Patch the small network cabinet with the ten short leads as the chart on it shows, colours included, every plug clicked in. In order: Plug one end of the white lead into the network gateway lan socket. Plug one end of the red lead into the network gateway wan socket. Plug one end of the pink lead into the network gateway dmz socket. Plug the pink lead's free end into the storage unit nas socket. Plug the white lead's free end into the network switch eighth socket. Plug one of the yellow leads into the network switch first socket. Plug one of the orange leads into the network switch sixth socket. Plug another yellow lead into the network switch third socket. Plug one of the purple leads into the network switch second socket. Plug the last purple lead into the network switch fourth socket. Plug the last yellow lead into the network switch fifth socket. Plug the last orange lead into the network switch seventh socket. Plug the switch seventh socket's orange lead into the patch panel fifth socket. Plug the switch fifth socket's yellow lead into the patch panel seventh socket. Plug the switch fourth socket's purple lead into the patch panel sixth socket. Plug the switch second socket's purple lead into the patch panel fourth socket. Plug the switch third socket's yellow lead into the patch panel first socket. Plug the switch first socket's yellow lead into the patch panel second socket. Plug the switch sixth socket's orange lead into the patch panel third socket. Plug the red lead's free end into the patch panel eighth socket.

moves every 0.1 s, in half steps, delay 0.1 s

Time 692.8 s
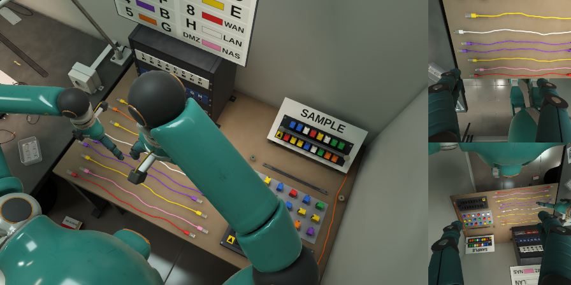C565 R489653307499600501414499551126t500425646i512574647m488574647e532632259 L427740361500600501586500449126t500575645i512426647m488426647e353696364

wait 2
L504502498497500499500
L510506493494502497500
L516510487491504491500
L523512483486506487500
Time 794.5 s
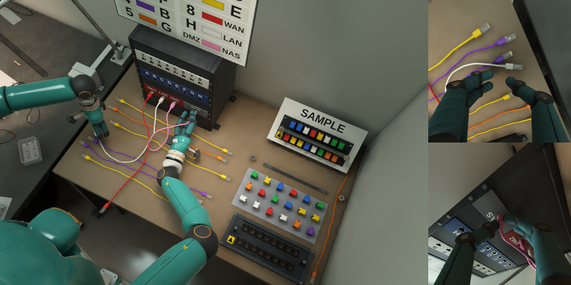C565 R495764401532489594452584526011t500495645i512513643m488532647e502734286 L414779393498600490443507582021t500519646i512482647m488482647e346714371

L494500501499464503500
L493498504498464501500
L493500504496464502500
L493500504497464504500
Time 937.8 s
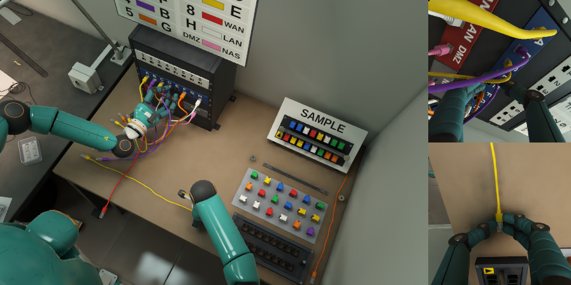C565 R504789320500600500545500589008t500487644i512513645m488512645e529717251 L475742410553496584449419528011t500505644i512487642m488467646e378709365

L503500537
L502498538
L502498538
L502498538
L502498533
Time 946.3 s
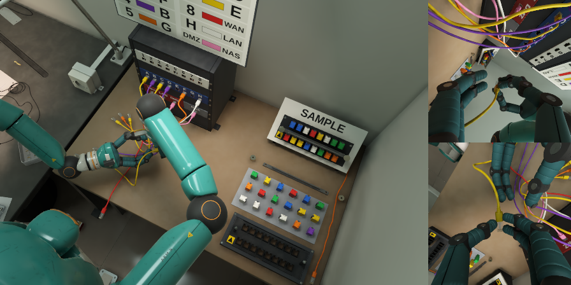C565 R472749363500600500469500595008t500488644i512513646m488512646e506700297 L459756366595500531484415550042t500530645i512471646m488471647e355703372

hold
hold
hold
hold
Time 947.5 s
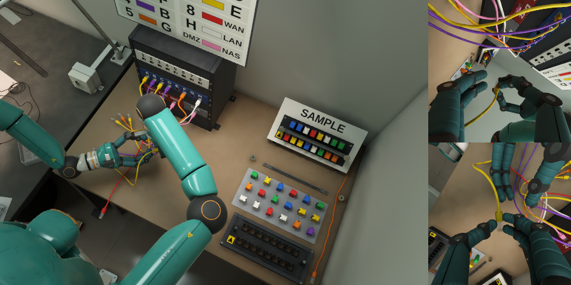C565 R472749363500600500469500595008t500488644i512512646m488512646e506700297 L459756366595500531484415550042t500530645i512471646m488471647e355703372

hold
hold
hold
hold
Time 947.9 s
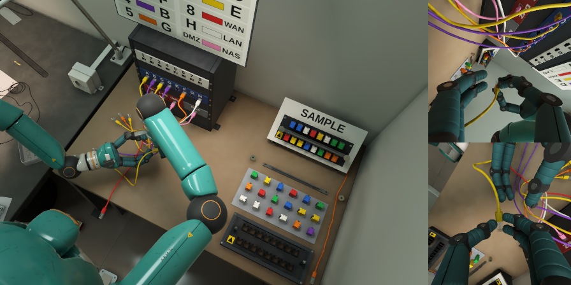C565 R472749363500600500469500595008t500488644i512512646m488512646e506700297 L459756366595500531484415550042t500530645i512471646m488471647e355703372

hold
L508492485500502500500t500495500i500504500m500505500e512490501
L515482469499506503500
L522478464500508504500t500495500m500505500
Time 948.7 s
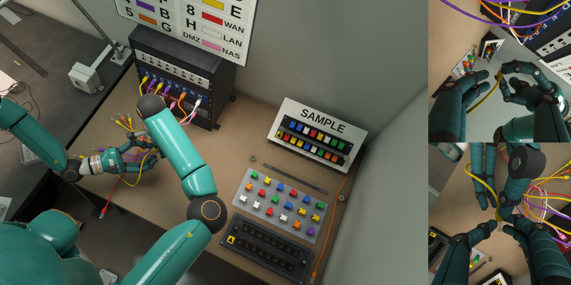C565 R472749363500600500469500595007t500488644i512512646m488512646e506700297 L466751358597503526489414550028t500522645i512476646m488478646e362700372

L508500503t500503501i500500501m500498501
hold
hold
hold
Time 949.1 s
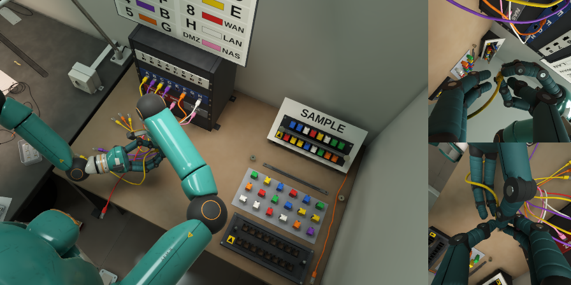C565 R472749363500600500469500595007t500487644i512512646m488512646e506700297 L468751359597503526489414550029t500523645i512477647m488478647e363700371

hold
hold
hold
Lt500491500i500509500m500490500
Lt500479497i500522492
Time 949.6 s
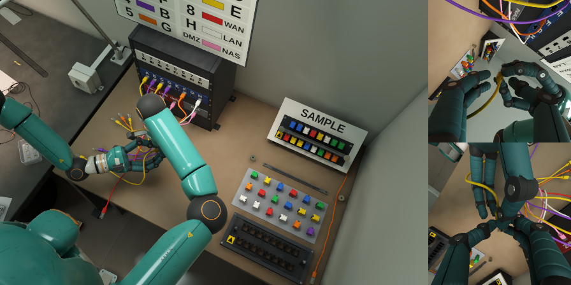C565 R472749363500600500469500595007t500487644i512512646m488512646e506700297 L468751359597503526489414550030t500524645i512477647m488477647e363700371

Lt500480496i500522491
Li500521490
Lt500487496i500520489
Lt500482493
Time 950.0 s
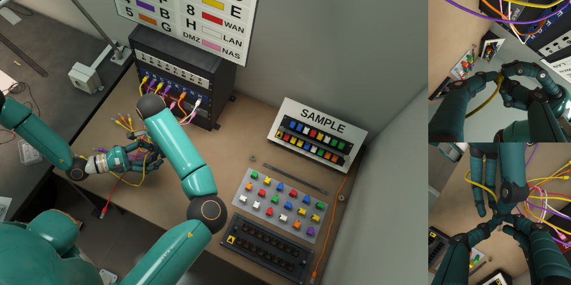C565 R472749363500600500469500595007t500487644i512512646m488512646e506700297 L468751359597503526489414550014t500509644i512490643m488468647e363700371

hold
Rt500504499i500497499m500497499 Li500520489
Lt500484493
Lt500485493i500521488
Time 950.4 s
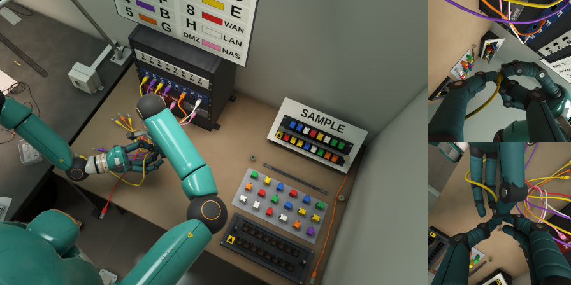C565 R472749363500600500469500595008t500487644i512512645m488512646e506700297 L468751359597503526489414550012t500507645i512489643m488467647e363700371

hold
hold
Le491512500
L501502497e469536501
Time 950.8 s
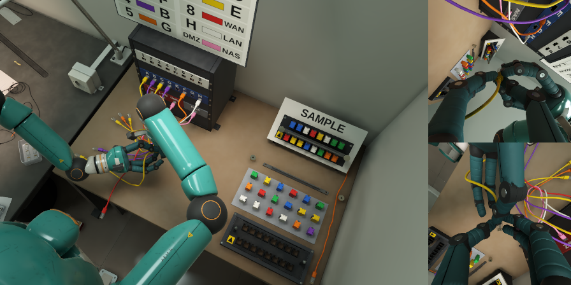C565 R472749363500600500469500595008t500486645i512512645m488512646e506700297 L468751359597503526489414550012t500507645i512489643m488467647e362700372

Le453558497
Rt500506498 Le449564493
Rt500507497i500496499m500496499 Le451564488
Rt500508497i500495499 L501500497e455566483
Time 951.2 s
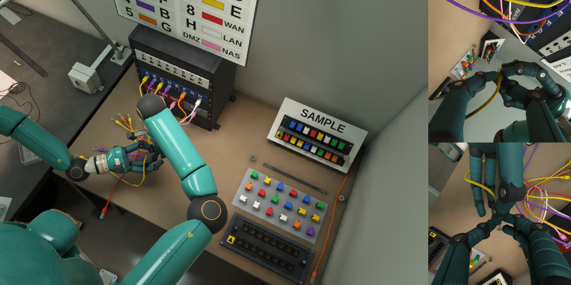C565 R472749363500600500469500595008t500486645i512511645m488512646e506700297 L468751359596503526489414550012t500508645i512489643m488467647e351713370

Rt500509496i500495498 Le459566478
Rm500495498 L501502497e464566474
Le468562469
L503502496e473562467
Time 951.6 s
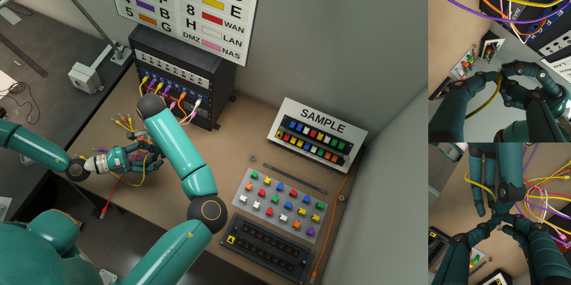C565 R472749363500600500469500595007t500486645i512511645m488511646e506700297 L468751359596503526489414550012t500508645i512489643m488467647e345724367

Le477562465
L503502496500502500500e480560463
Le486548469
hold
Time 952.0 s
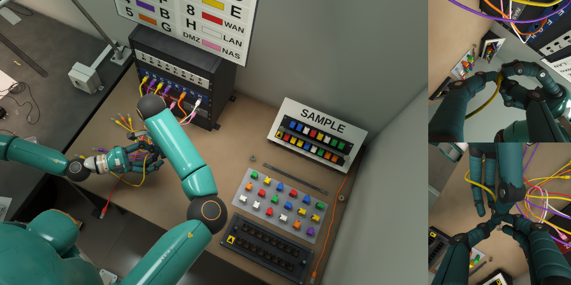C565 R472749363500600500469500595007t500486645i512511645m488511645e506700297 L468751359597503526489414550012t500508645i512489643m488467647e338739358

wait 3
Ri500496499m500496499
Rt500504498i500498499m500498499
Rt500499500i500501500m500501500
Rt500498500i500502500m500502500
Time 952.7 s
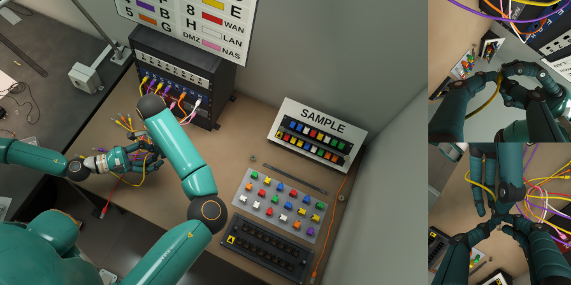C565 R472749363500600500469500595008t500486645i512511645m488511646e506700297 L468751359597502526489414550012t500508645i512489643m488467647e338740357

Rt500498500i500503500m500503500
Rt500497500i500504500m500504500
Rt500493500i500509501m500509501
Rt500492500i500509501m500509501
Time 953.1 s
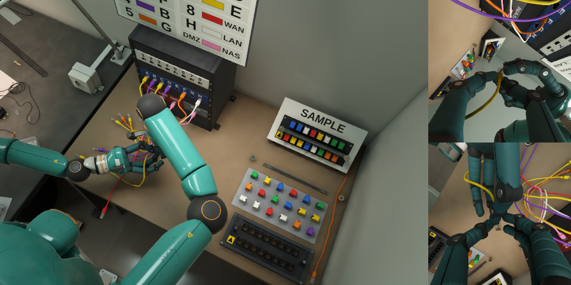C565 R472749363500600500469500595015t500482646i512513645m488514646e506700297 L468751359597503526489414550012t500507645i512489643m488467647e338740357

Rt500493500
Rt500498500i500504501
Rm500502500
R502482499
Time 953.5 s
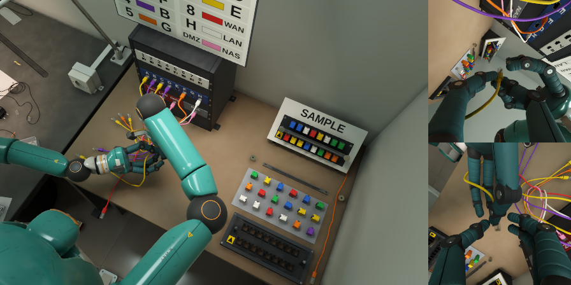C565 R472749363500600500469500595031t500474646i512522646m488522646e506700297 L468751359597503526489414550012t500507645i512489643m488467647e339740357

R502452499t500501500i500501500
R518444491506490495500
R545462474514474488500
R566484463519462481500 L498494517496494502500
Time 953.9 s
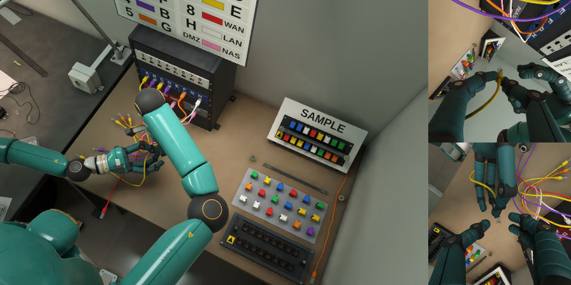C565 R475740361503600503464498593031t500475646i512523647m488523646e511695293 L468751359597503526489414550012t500507645i512489643m488467647e339740357

R572502460523458479500 L497482542494484505500
R571510458525456478500e564496412 L494472566490476507500
R571510458526454477500e560494403 L493468581488470511500
R572510460525454475500 L495464584488468511500
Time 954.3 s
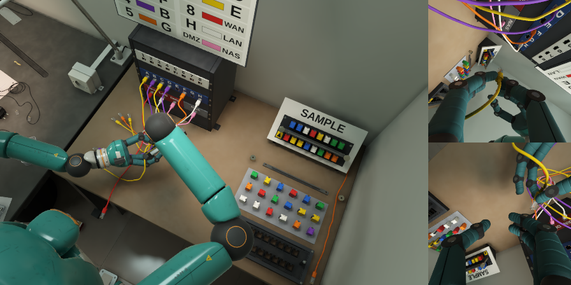C565 R491740353515596524435491575031t500475646i512523647m488523646e524694274 L467747370592508538486417553012t500507645i512489643m488467647e341731363

R572512460524454476500 L498466587488466511500
R572512460525454478500 L515476585488466511500
R572512460525454478500 L537486580488470511500
R566510463523460479500 L545496569491478509500
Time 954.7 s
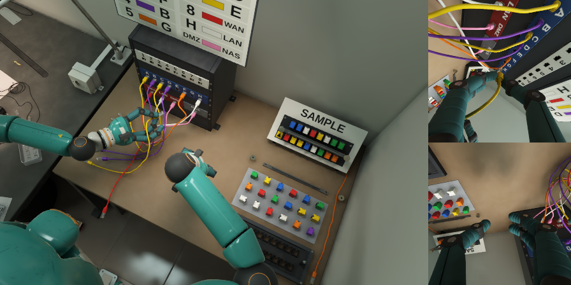C565 R506742345519585548412494547031t500475646i512523647m488523646e533693248 L469741389579520558479420557012t500507645i512489643m488467647e351722367

R554508469520466483500 L541498557496488505500
R534504482512478489500 L530500545
R514502493504490495500 L520500534500498500500
L512500519
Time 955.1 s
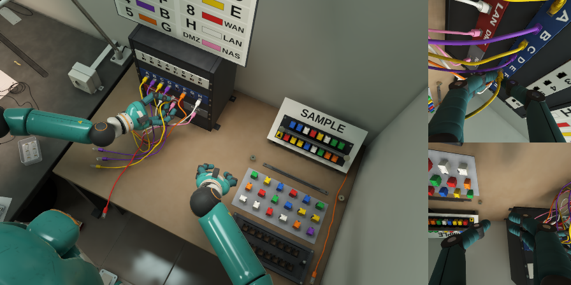C565 R516743339517577562404500526031t500475646i512523647m488523646e534690234 L477740400574524563477422558012t500507645i512489643m488467647e360720367

L504500507
hold
hold
L500500500
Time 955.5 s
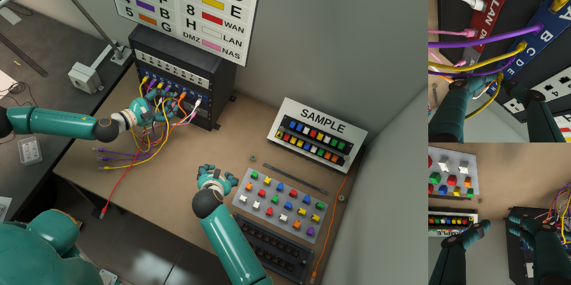C565 R516744339517577562403500526031t500475646i512523647m488523646e534690234 L478740402574524563477422557012t500507645i512489643m488467647e360720367

hold
hold
L501500502
L502500508502500499500
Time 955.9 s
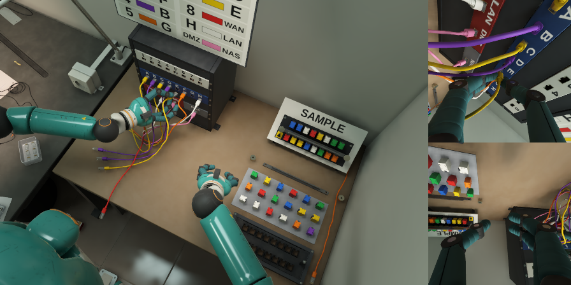C565 R516744339517577562403500526031t500475646i512523647m488523646e534690234 L478740402574524563477422557012t500507645i512489643m488467647e360720367

L503500514503502496500
L505500513
L503500510502500499500
L501496506
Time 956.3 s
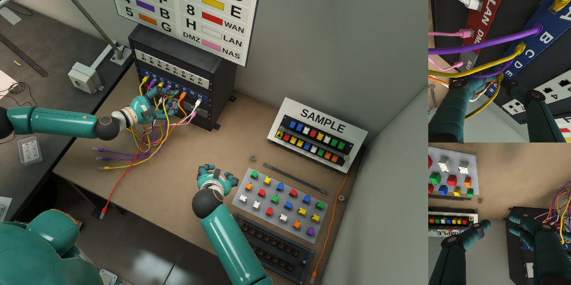C565 R516744339517577562403500526031t500475646i512523647m488523646e534690234 L479740404575522563476421557012t500507645i512489643m488467647e360720367

L497496504
L494494505
L494494505502498499500
L501498502508492494500
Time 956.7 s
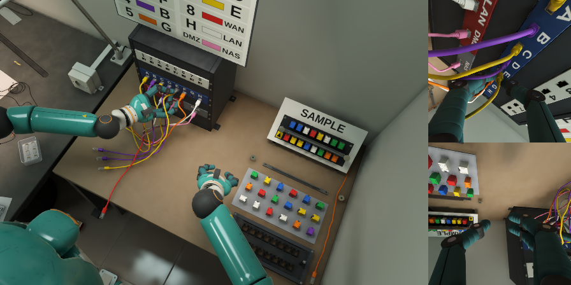C565 R516744339517577562403500526031t500475646i512523647m488523646e534690234 L478740405574522563476421556013t500507645i512489643m488466647e360720367

L504504500514484488500
R500500500 L508508498518480486500
L512508498521478484500
L515510499523476483500
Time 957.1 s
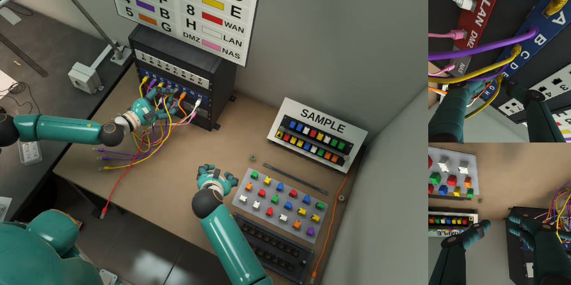C565 R516744339517577562403500526031t500475646i512523647m488523646e534690234 L479740406569512571466418547012t500507645i512489643m488467647e364727363

L514510497522478486500
L509506500514486493500
hold
hold
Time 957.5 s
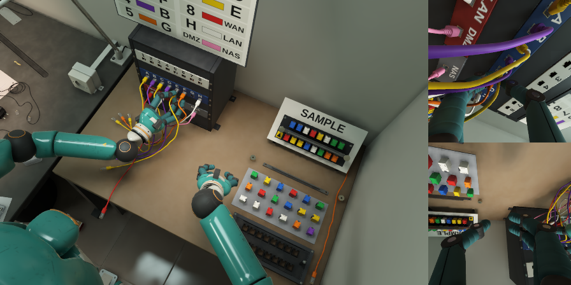C565 R516744339517577562403500526031t500475646i512523647m488523646e534690234 L481742405557495582452417529012t500507645i512489643m488467647e373735356

hold
hold
hold
hold
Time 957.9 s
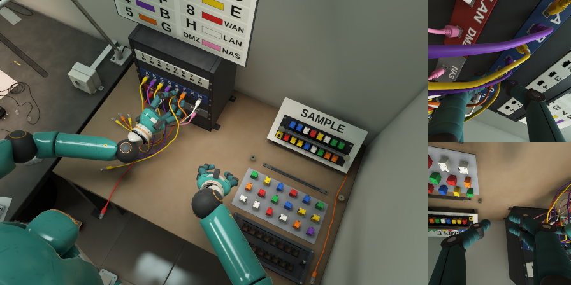C565 R516744339517577562403500526031t500475646i512523647m488523646e534690234 L481742405557495582452417529012t500507645i512489643m488467647e373735356

hold
hold
hold
hold
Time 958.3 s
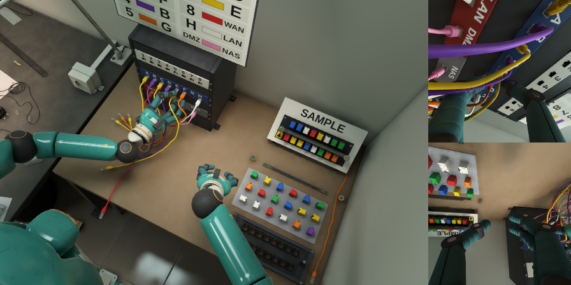C565 R516744339517577562403500526031t500475646i512523647m488523646e534690234 L481742405557495582452417529012t500507645i512489643m488467647e373735356

hold
hold
hold
hold
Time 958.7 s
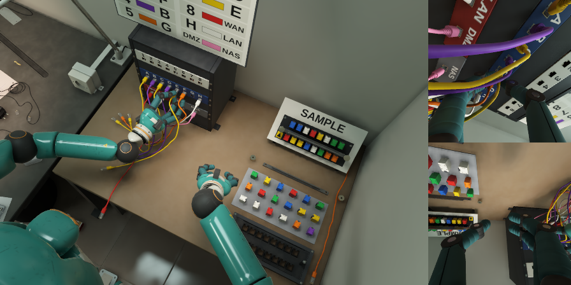C565 R516744339517577562403500526031t500475646i512523647m488523646e534690234 L481742405557495582452417529012t500507645i512489643m488467647e373735356

hold
hold
L501502506508504498500
L500504513513508495500
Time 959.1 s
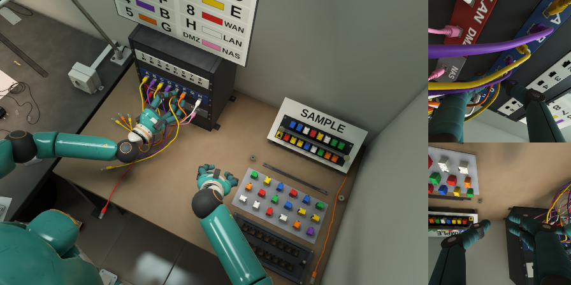C565 R516744339517577562403500526031t500475646i512523647m488523646e534690234 L481742405558494582452417528012t500507645i512489643m488467647e372736356

L500504518510506497500
L501500520504502498500
L503498523
L503498523
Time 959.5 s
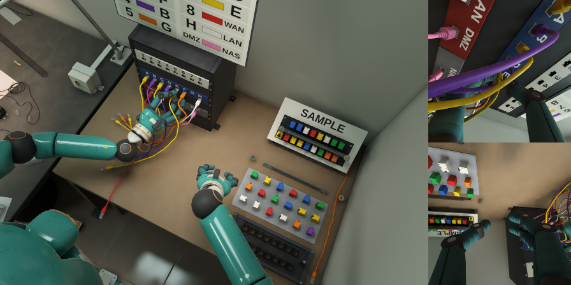C565 R516743339517577562403500526031t500475646i512523647m488523646e534690234 L481743406560489579451416525012t500507645i512488642m488467647e372736355

L503500523
hold
hold
hold
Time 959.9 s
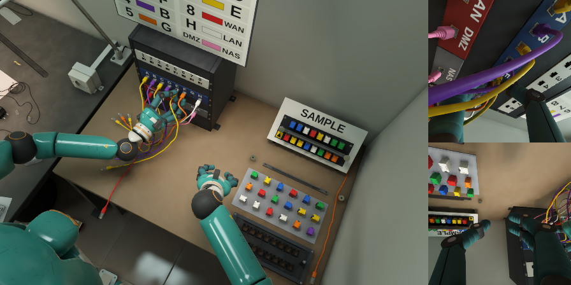C565 R516743339517577562403500526031t500475646i512523647m488523646e534690234 L481743407561489579451417525012t500506645i512488642m488467647e372736355

hold
hold
hold
hold
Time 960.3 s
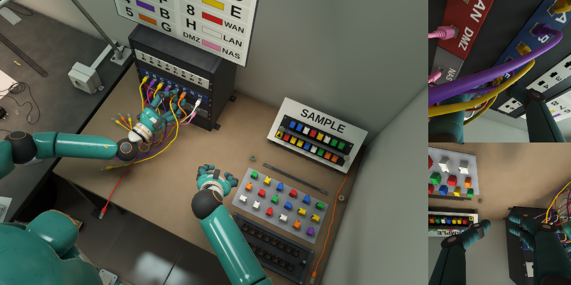C565 R516743339517577562403500526031t500475646i512523647m488523646e534690234 L481743407560489579451417525012t500506645i512488642m488467647e372736355

hold
hold
hold
hold
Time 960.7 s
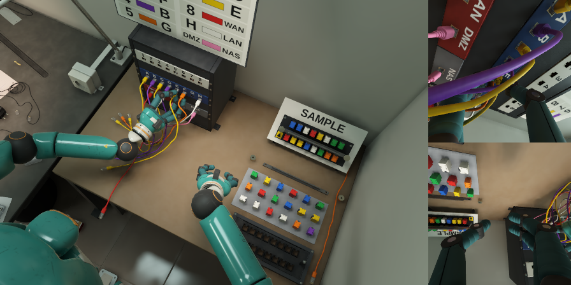C565 R516743339517577562403500526031t500475646i512523647m488523646e534690234 L481743407560489579451417525012t500506645i512488642m488467647e372736355

hold
hold
L499498523
L499498528
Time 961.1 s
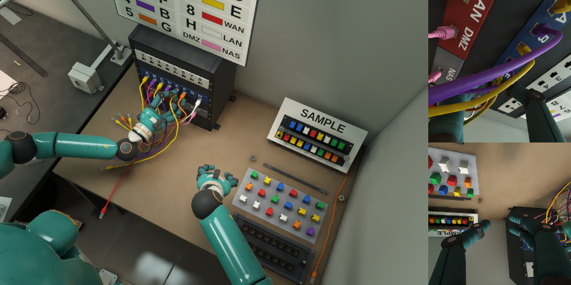C565 R516743339517577562403500526031t500475646i512523647m488523646e534690234 L481743407560489579451417525012t500506645i512488642m488467647e372736355

L501498531
L500498534
L503498535
L503498535
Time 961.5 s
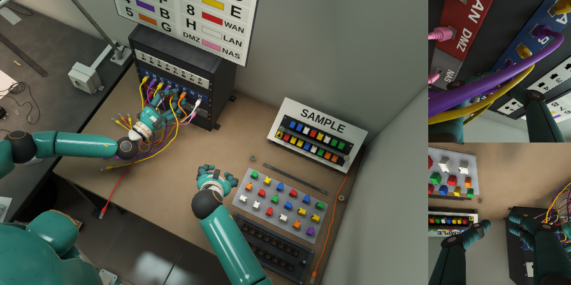C565 R516743339517577562403500526031t500475646i512523647m488523646e534690234 L481742408561489579451417526012t500506644i512487642m488467647e372735356

L501500536
L501500536
hold
L501500531
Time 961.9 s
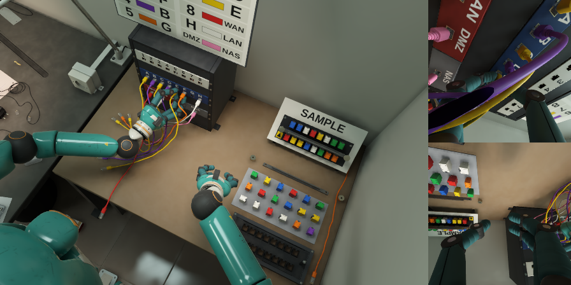C565 R516743339517577562403500526031t500475646i512523647m488523646e534690234 L482742408561489578451417526011t500505644i512488641m488467647e373735356

L499500514e505490504
L498502496
L498502492
L496502488
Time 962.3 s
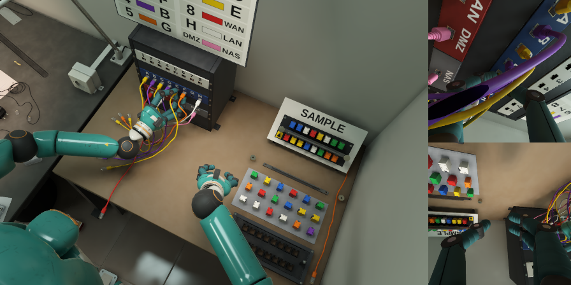C565 R517744340517577562403500526031t500475646i512523647m488523646e534690234 L481743408560488579451417525012t500506645i512489642m488467647e373735356

L494500489
hold
hold
hold
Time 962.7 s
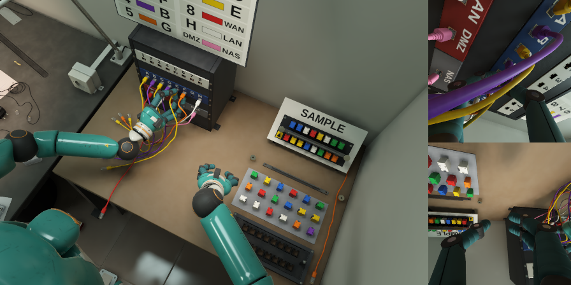C565 R517744340517577562403500526031t500475646i512523647m488523646e534690234 L481743408560488579451416525012t500507645i512488643m488467647e373735356

hold
hold
hold
hold
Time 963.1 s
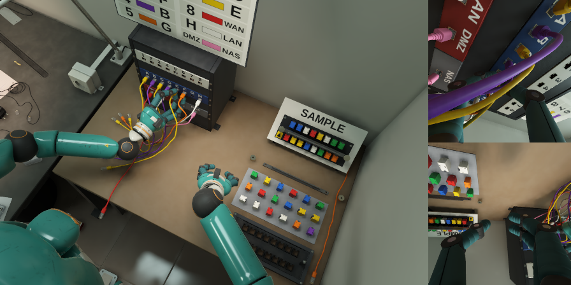C565 R517744340517577562403500526031t500475646i512523647m488523646e534690234 L481743408560488579451416524012t500507645i512488643m488467647e373735356

hold
hold
hold
hold
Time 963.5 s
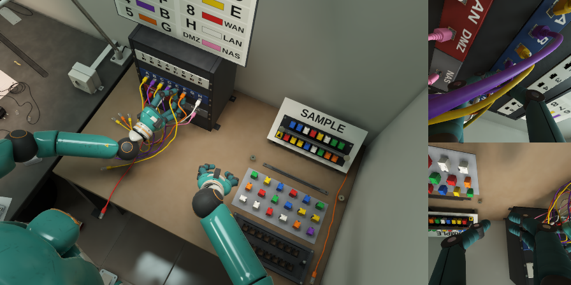C565 R517744340517577562403500526031t500475646i512523647m488523646e534690234 L481743408560488579451416524012t500507645i512488643m488467647e373735356

hold
hold
hold
hold
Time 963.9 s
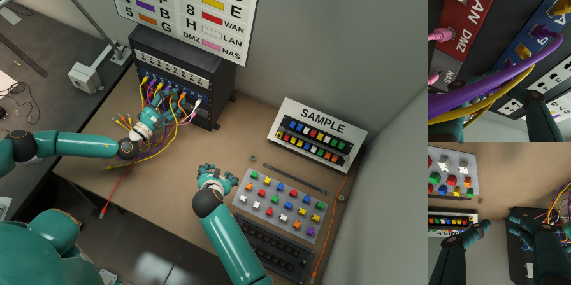C565 R517744340517577562403500526031t500475646i512523647m488523646e534690234 L481743408560488579451416524012t500507645i512488643m488467647e373735356

hold
hold
R518502475496518500500t500497500i500503500m500503500 Lt500500498i500502501m500513500
R539506450491536500500t500489500i500512500m500512500 Lt500522500i500485504m500509500
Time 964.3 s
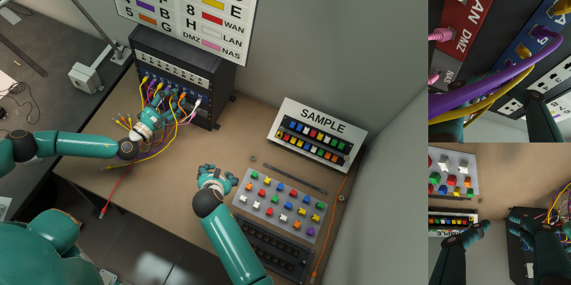C565 R517744340517577562403500526031t500475646i512523647m488523646e534690234 L481743408560488579451416524012t500507645i512488643m488467647e373735356

R553510434487546500500t500486500i500514500m500514500 Lt500525499i500483504m500507500
R561512427484552504500 L496498493502500504500i500484503m500505499
R568514423483558507500 L486500478509500518500t500505500i500496501m500506499
R569514421483558507500 L475500461517500532500t500496501i500502500m500507499
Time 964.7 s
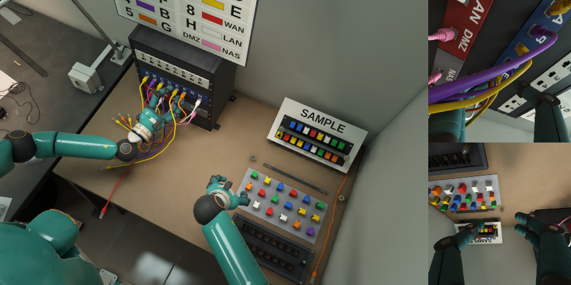C565 R530746324535583543420503560057t500462646i512536647m488536647e533687228 L480743406560489579453415523041t500530645i512473647m488472648e370735357

R568514419484558508500 L473502467522500545500i500504499m500505499
R567514422488558511500 L478504484525500552500m500501499
R570514423489558513500e495480478 L480504492527500556500m500499500e482456530
R572516422490556515500e495480478 L481504494527500556500e488452529
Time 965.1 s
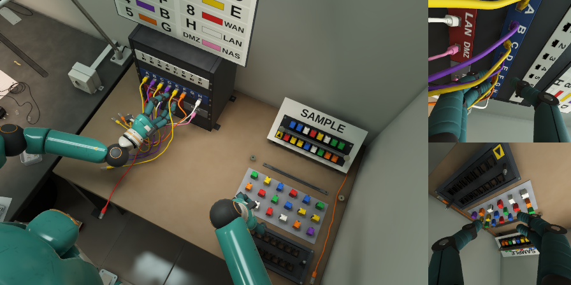C565 R545750306541589517453505588059t500461646i512537647m488537646e532683223 L475743400563496578486401507031t500525646i512476647m488478646e365729362

R572514422492556515500e493482474 L481502494529500555500
R571514420494558514500 L478502493529500555500m500499500
R573516423497558515500 L460504489525500552500i500501500
R575526427499556516500 L441510482519500540500
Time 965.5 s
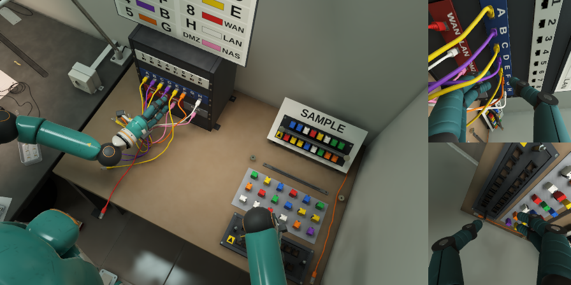C565 R560753287533594496494507600059t500461646i512537647m488537646e531680218 L470744398562505578526405485031t500525646i512476646m488477647e362719367

R577540439503556514500 L429510463504500507500
R578552455505554513500 L425506451484500474500
R568552466504548512500 L431500464468498460500
R554540474505538509500 L442492488459494461500
